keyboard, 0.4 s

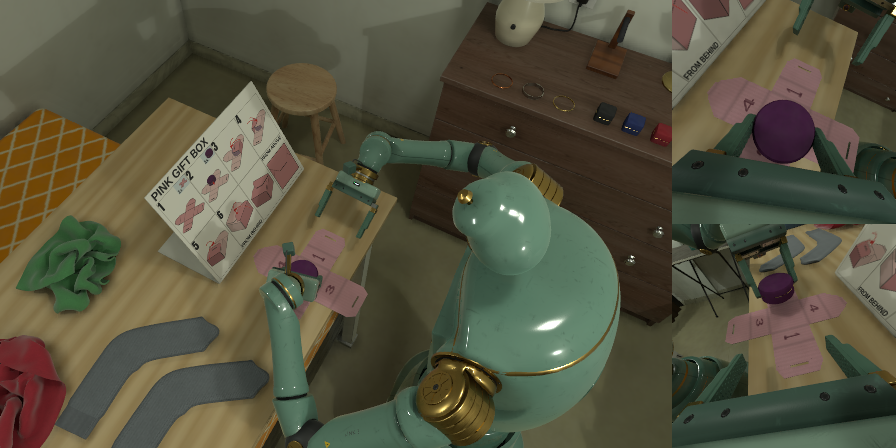R 52 1152 758, -43 55 -72, -86 -1 51, 110. L -39 1157 609, 16 77 62, 97 0 -25, 77. Base. Camera 1226, 3 84 55, 100 -4 0

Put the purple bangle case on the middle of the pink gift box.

R> a20 f10 s14 q3 L> d8 f4 w25 e3 x10
